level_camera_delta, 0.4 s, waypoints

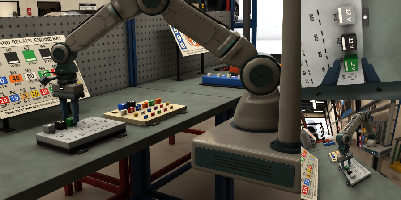R -286 329 1236, 1 100 0, -79 1 61, 43. Base. Camera 1247, -1 22 98, 100 4 0

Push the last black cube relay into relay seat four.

R580476629500500500500 B500500500
